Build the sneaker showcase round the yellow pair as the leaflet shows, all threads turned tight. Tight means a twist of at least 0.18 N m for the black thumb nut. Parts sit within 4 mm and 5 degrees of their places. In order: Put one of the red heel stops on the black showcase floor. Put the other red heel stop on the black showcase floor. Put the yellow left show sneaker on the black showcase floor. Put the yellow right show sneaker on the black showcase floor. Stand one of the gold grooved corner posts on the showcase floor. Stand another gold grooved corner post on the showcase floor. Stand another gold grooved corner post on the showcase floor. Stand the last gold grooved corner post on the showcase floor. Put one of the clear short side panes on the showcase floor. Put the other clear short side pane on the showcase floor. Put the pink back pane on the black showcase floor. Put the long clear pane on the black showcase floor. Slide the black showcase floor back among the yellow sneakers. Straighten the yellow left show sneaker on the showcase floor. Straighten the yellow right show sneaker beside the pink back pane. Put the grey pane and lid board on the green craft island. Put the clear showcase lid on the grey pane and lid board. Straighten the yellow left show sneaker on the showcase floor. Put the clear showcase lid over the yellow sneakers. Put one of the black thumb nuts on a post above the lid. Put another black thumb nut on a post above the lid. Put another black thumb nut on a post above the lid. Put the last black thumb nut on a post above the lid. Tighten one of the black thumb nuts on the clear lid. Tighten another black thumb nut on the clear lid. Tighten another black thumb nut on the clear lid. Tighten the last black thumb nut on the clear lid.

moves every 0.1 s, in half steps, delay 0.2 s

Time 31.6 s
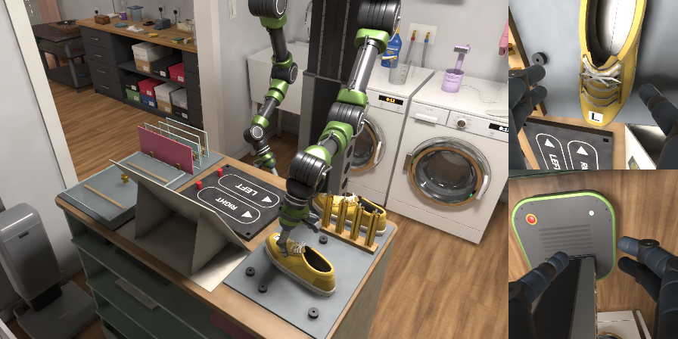C533 R515758620500600501419499558050t500466646i512533646m488533646e537653692 L533688451521596518427527437095t500556646i512444647m488444646e574634529

L502578502
L502574502
L502554500
L500528500
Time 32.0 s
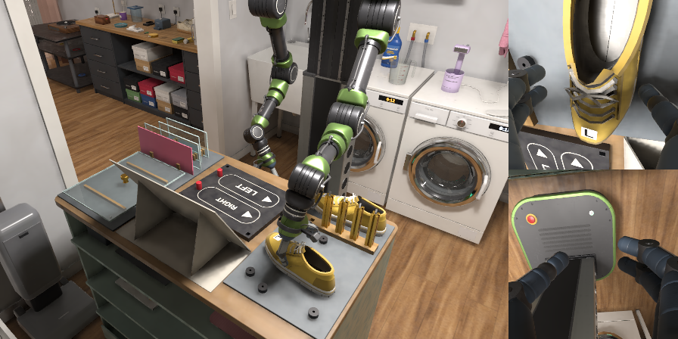C533 R515758620500600500419499558050t500466646i512533646m488533646e537653692 L533699451521596519428528437095t500556646i512444647m488444646e574634529

L502512502
hold
hold
hold
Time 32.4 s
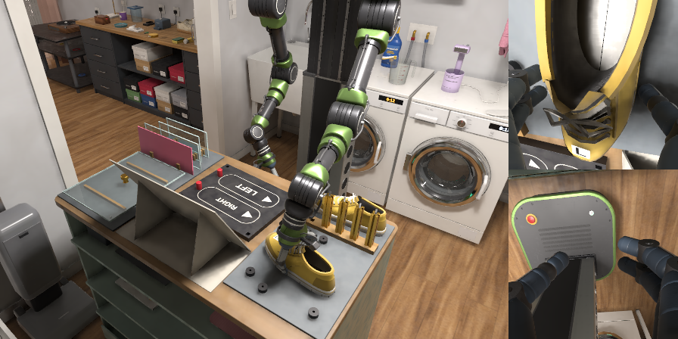C533 R515758620500600501419499558050t500466646i512533646m488533646e537653692 L533705451521596518428528436095t500556646i512444647m488444646e573633528

L500500502500502500500t500497500i500503500m500505501
L500502502t500489500i500511500m500513501
Lt500489500i500511500m500512500
Lt500489500i500511500m500511500
Lt500503500i500511500m500499500
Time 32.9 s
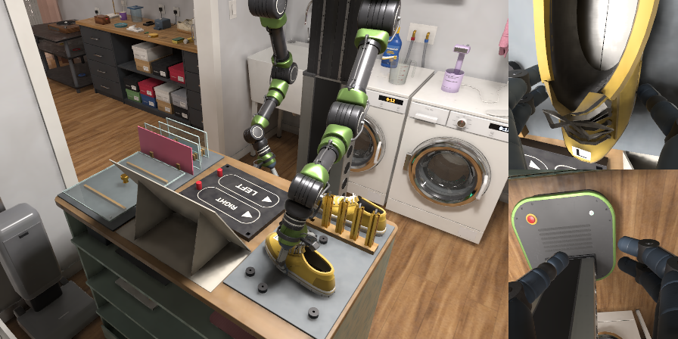C533 R515758620500600501419499558050t500466646i512533646m488533646e537653692 L533705451521596518427528437087t500553646i512448647m488449647e573633528

Lt500497500i500502500m500503500
Lt500488499i500506499m500509499
Lt500478498i500511499m500515499
Lt500478498i500514499m500516499
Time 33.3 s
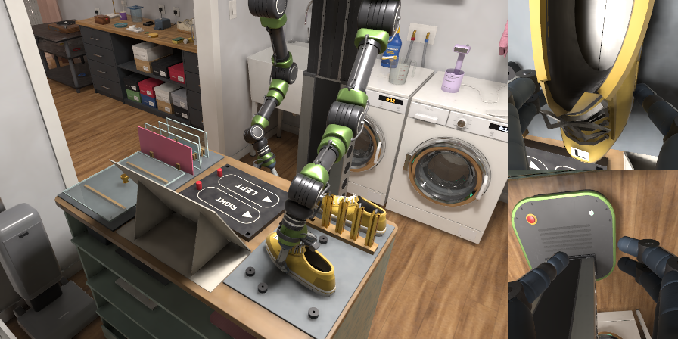C533 R515758620500600500419499558050t500466646i512533646m488533646e537653692 L533705451521596518427527437078t500550646i512456647m488454647e573633528

Lt500478497i500518498m500519498
Lt500480497m500520498
Li500518498
hold
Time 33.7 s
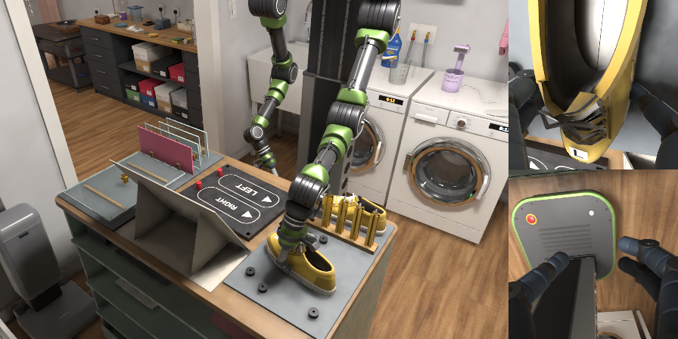C533 R515758620500600501419499558050t500466646i512533646m488533646e537653692 L533706451521596518427527437069t500543645i512458647m488456647e573633528

L502496502
L502482500500498500500i500513498m500514498
L502466500t500477496i500516497m500517497
L495452513500508500500
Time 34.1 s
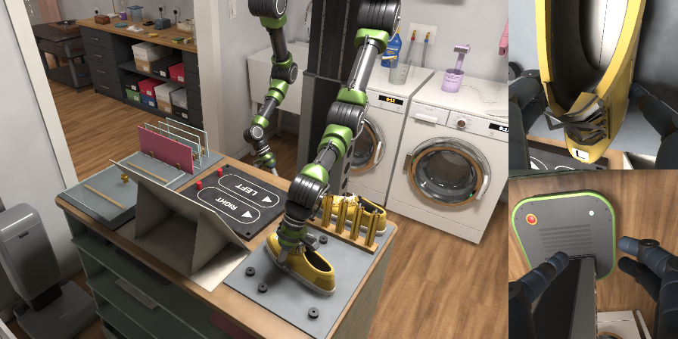C533 R515758620500600501419499558050t500466646i512533646m488533646e537653692 L533706451521596518427528437064t500542645i512462647m488461647e573633528

L483446533500522500500
L467452565502546500500
L451462590502566500500
L442466609504582501500
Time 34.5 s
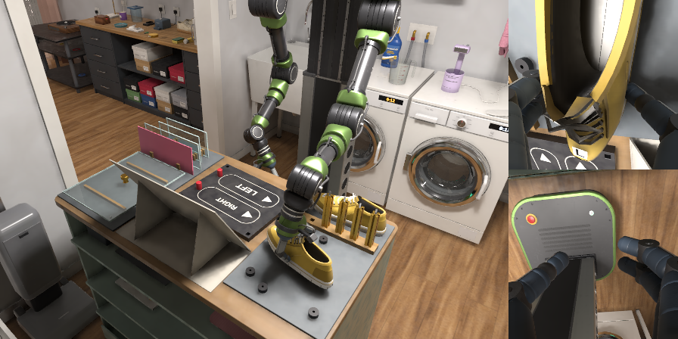C533 R515758620500600501419499558050t500466646i512533646m488533646e537653692 L532698454522596516423528443059t500539645i512464646m488463646e574636531

L436464618504588501500
L435462622504592501500
L435462620504590501500
L441466611504584501500
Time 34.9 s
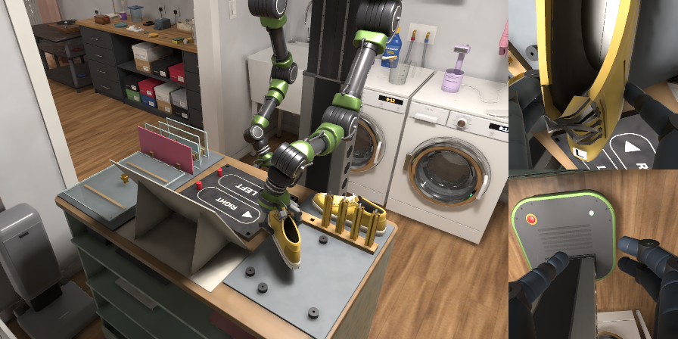C533 R515758620500600501419499558050t500466646i512533646m488533646e537653692 L522692472527596505405528487056t500537645i512465646m488464646e572643541

L450470596504572501500t500484497i500512498m500513498
L463478572504554499500t500485498i500511499
L476484548502536498500t500486498i500510499m500511499
L489490524t500487498i500509499m500510499
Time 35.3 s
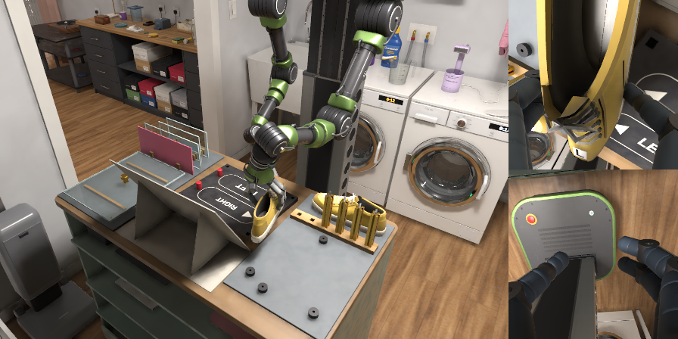C533 R515758620500600500419499558050t500466646i512533646m488533646e537653692 L512687491527596493410528534055t500537645i512466646m488464646e570648551

L496494511502508500500t500487498i500508499m500509499
Lt500488498
Li500507499m500509499
Lt500489498
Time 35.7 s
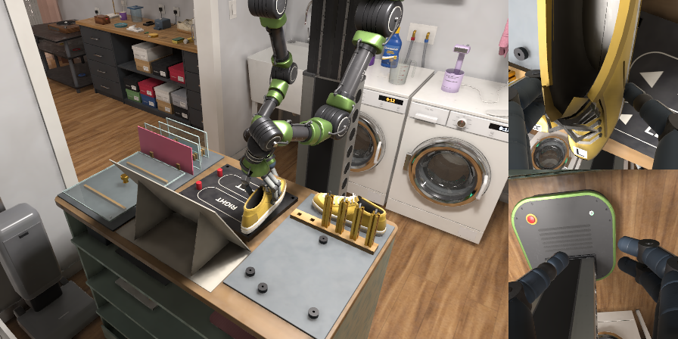C533 R515758620500600501419499558050t500466646i512533646m488533646e537653692 L509686495526596490415528545056t500538645i512466646m488464646e569648553

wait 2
R502496502 L502494500t500484498i500511499m500512498
R502486502e500488500 L502482500e498486500
R502470502e500472498 L502468502e498470500
R502454500e500456500 L502450502e498454500
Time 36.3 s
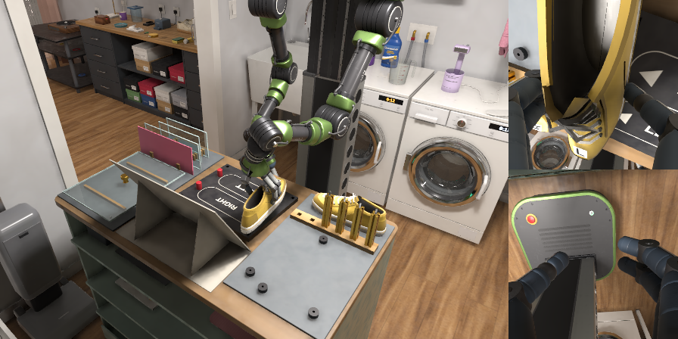C533 R515757620500600500419499558050t500466646i512533646m488533646e537653692 L509686495526596491415527545056t500538645i512466646m488464647e568648553

R502440500e502448502 L502438502e498448498
R502440500e502448502 L502436502t500487497i500510498m500511498e496446497
R500444502e502450500 L502442502e498448498
R502450502e500452498 L502448502t500488498i500509499e498450500
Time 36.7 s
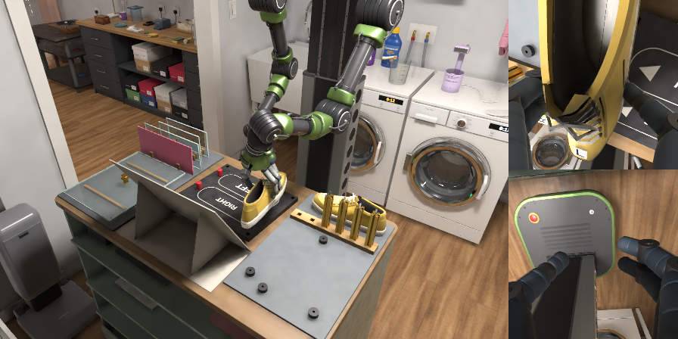C533 R515752620500600500419500558050t500466646i512533646m488533646e537646692 L509680495526596491415527545056t500537645i512466647m488464647e568642553

R502448502e500450500 L502446500i500508499m500510499e498450500
R502450502e500450500 L502446500e498448500
R502450502e498450498 L502446500e498448500
R502452500e498450498 L502448502e498448500
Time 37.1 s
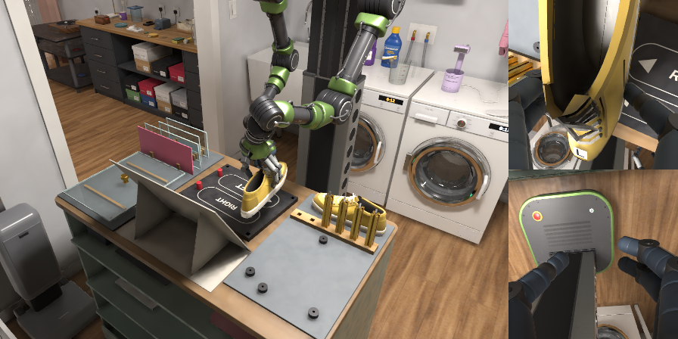C533 R515740620500600500419500558050t500466646i512533646m488533646e537637692 L509669495526596491415527545056t500538645i512466647m488465647e568633552

R502450500e498450498 L502448502e498448500
R500454500e499452496 L502452502e500448500
R500466502e497458493 L500464502e500454502
L502480502
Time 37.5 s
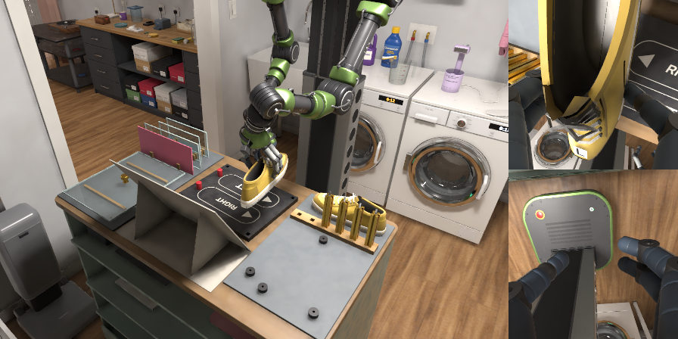C533 R515732620500600500419500558050t500466646i512533646m488533646e537628692 L510660495526596491415527545056t500538645i512466647m488464647e568623552

hold
R502498500
hold
hold
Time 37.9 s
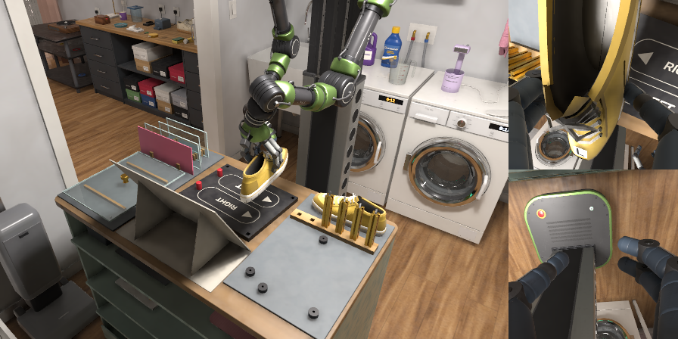C533 R515728620500600501419499558050t500466646i512533646m488533646e537623691 L509656495526596491415527545056t500538645i512466647m488464647e569618553

hold
B500505500
B501517499
B501532498
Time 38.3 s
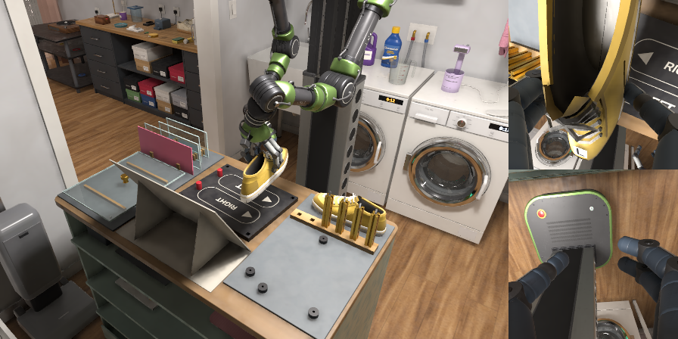C533 R515727620500600501419499558050t500466646i512533646m488533646e537623692 L509656495526596491415527545056t500538645i512466647m488464647e569618553

B501544498
B501550499
B502549499
R502498500 B501541498
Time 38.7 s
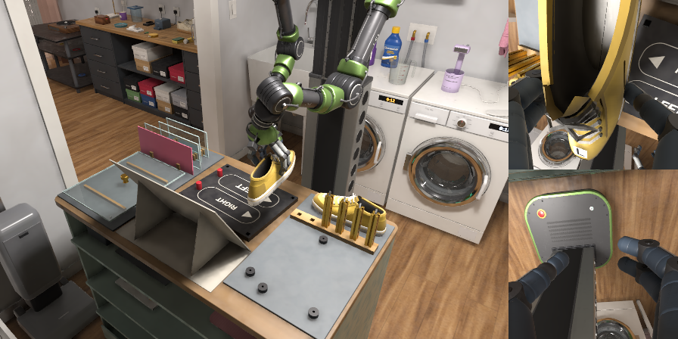C533 R524728614500600500419500559050t500466646i512533646m488533646e546623685 L517655489527596490415528545056t500538645i512466647m488464647e578618545

L490494508 B501528498
B500512499
hold
hold
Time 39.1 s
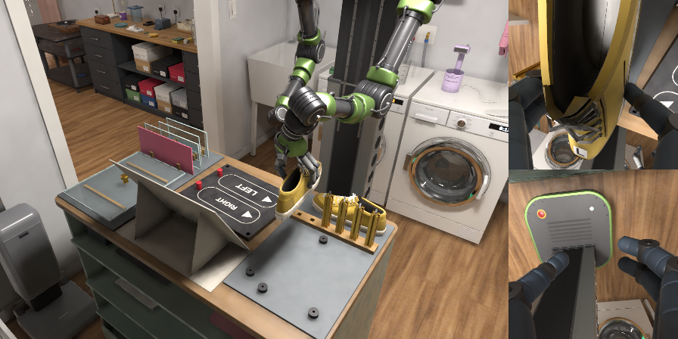C533 R540727601499600501419498559050t500466646i512533646m488533646e562623674 L534656476525596491415526546056t500538645i512466647m488464647e592618534

hold
hold
hold
hold
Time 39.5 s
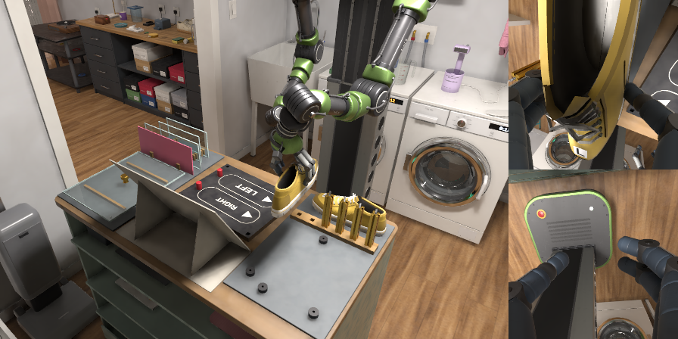C533 R538728603500600500419500559050t500466646i512533646m488533646e562623674 L531655479526596490416528546056t500538645i512466647m488464647e592618534

hold
hold
hold
hold
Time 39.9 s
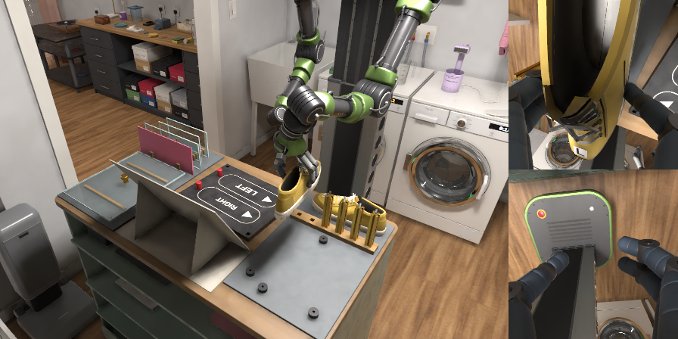C533 R540727602499600501419499559050t500466646i512533646m488533646e562623674 L533656477526596491415527546056t500538645i512466647m488464647e592618534

hold
L498502510500508500500
L491510523500518500500
L478524549500534500500
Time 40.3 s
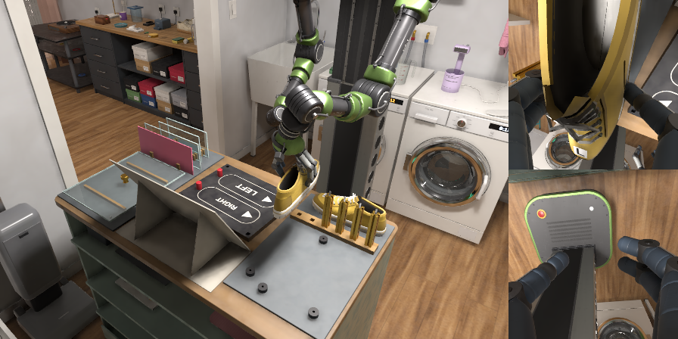C533 R539727602500600500419500559050t500466646i512533646m488533646e562623674 L532655478526596490416528546056t500538645i512466647m488464647e592618534

L465536573500550500500
L452548597500568498500
L445556611498580498500
L442562619498586498500
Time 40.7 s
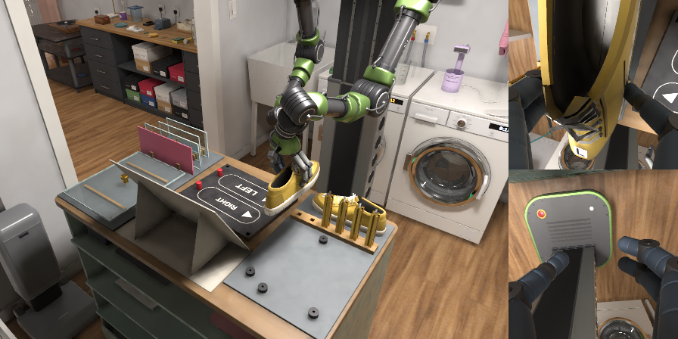C533 R539727602500600501419499559050t500466646i512533646m488533646e562623674 L529660484524596486425528560056t500538645i512466647m488464647e592619538

L441564621500588500500
L441564621500588500500
L441564621500588500500
L442562619500590500500
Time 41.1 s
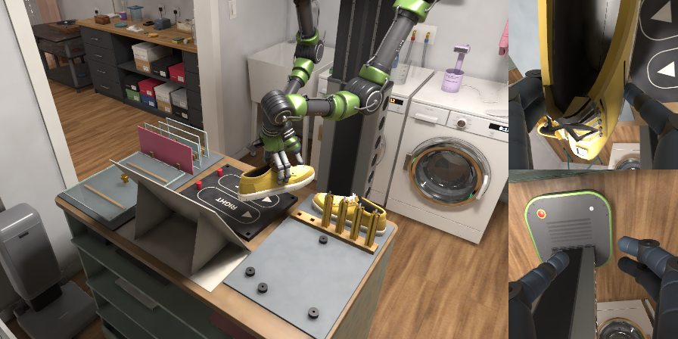C533 R539727602500600500419500559050t500466646i512533646m488533646e562623674 L518671504515595474465529589056t500538645i512466647m488464647e589622547

L442558619500592500500
L444556617500592500500
L447554614500588502500
L456552597500574502500
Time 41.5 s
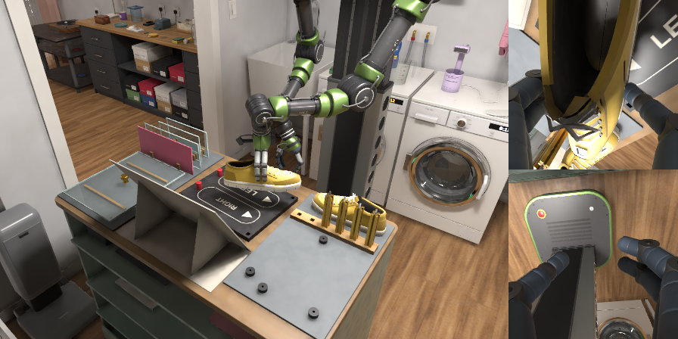C533 R539727602500600501419499559050t500466646i512533646m488533646e562623674 L507683525500595470517530594056t500538645i512466647m488464647e585621555

L467548573500556502500
L484546542
L495540515
L502526500
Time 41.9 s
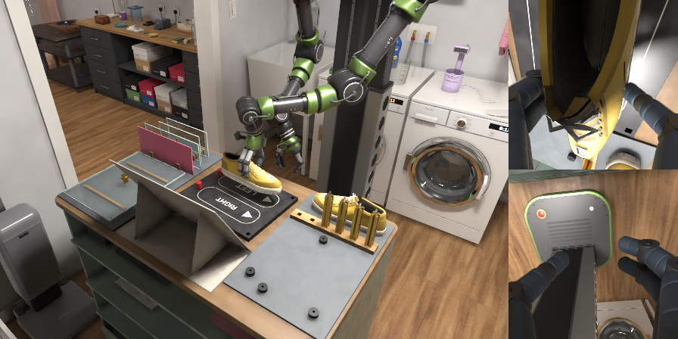C533 R539727602500600500419500559050t500466646i512533646m488533646e562623674 L498693543485595473558531575056t500538645i512466647m488464647e580619561

hold
hold
hold
hold
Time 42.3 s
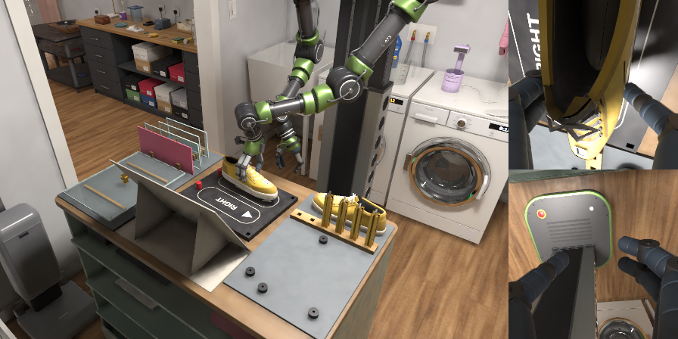C533 R539727602500600500419500559050t500466646i512533646m488533646e562623673 L497699545484595474562531572056t500538645i512466647m488464647e577618562

hold
L504496499
L506498499
hold
hold
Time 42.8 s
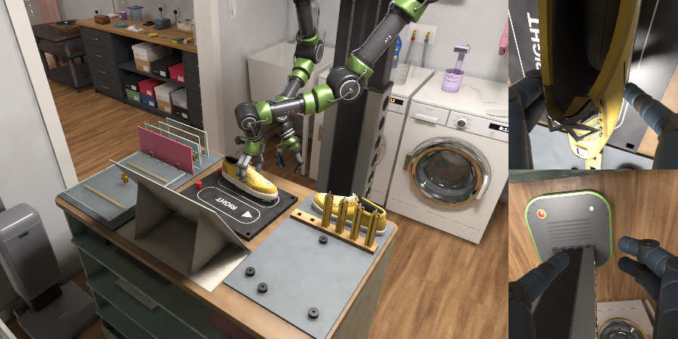C533 R539727602500600500419500559050t500466646i512533646m488533646e562623674 L497699545484595474562531572056t500538645i512466647m488464647e577618562

hold
L500498502
L500500502498500502500
L500504502
L502508502
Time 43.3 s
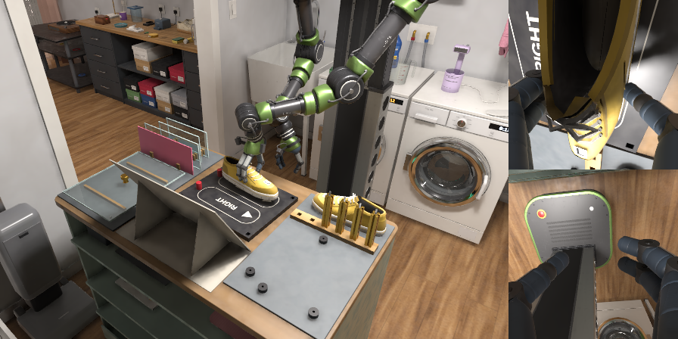C533 R539727602500600500419500559050t500466646i512533646m488533646e562623673 L497699545484595474562531572056t500538645i512466647m488464647e578618562

L499512504
L497512505
L497512504
L500510502
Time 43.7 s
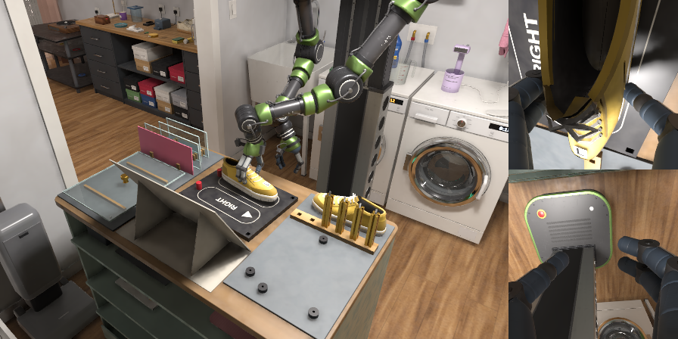C533 R539727602500600500419500559050t500466646i512533646m488533646e562623673 L497701545483595473562532572056t500538645i512466647m488464647e577618562

L502506502
hold
hold
hold
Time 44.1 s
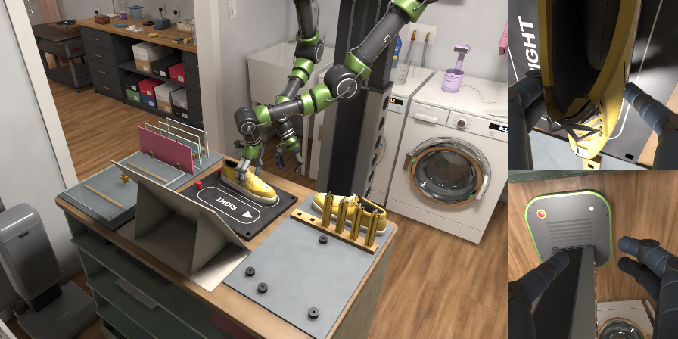C533 R539727602500600500419500559050t500466646i512533646m488533646e562623673 L496703545483595473562532572056t500538645i512466647m488464647e575616562

Lt500491499i500506499m500508498
Lt500497500i500502500m500503500
L502496500t500501500i500499500m500499500
Lt500502500i500498500m500498500
L504496501t500503500i500497500m500497500
Lt500504500i500496500m500496500
Lt500512500i500486500m500488500
Li500486500
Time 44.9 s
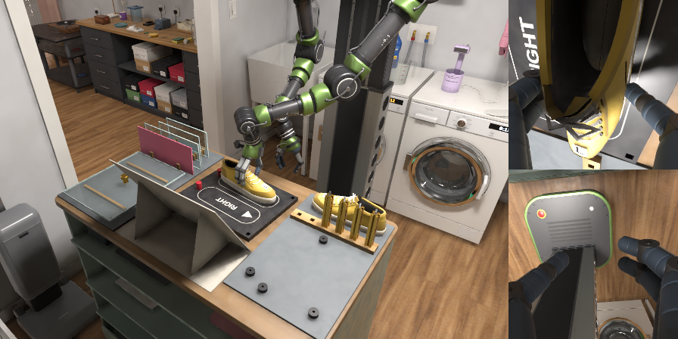C533 R539727602500600500419500559050t500466646i512533646m488533646e562623673 L496703545483595473562532572063t500541645i512462647m488461647e575616562

Lt500506500i500491500
Lt500495500i500505499m500504499
L502500498t500488500i500511499m500510499
L502502500t500488500i500511500m500511500
